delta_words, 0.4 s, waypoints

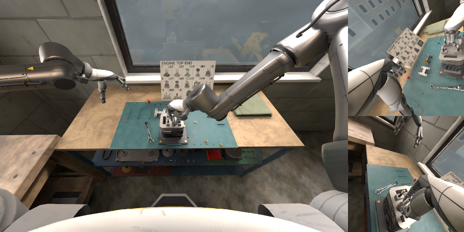R 1 469 359, -5 100 -5, -70 0 72, 2, tips 16 37 134, 17 64 135, 7 48 77, -11 43 68. L -286 371 447, 0 100 0, -58 0 -81, 104, tips 8 13 132, 25 -115 134, 7 -115 134, -11 -116 130. Base. Head 0 50. Camera 668, 0 77 64, 100 0 0

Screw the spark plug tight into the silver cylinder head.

R right 0 cw 15 close 2t502523492i503479492m500500495r500501495 L right 0t500500500i500500500m500500500r500500500 B500500500
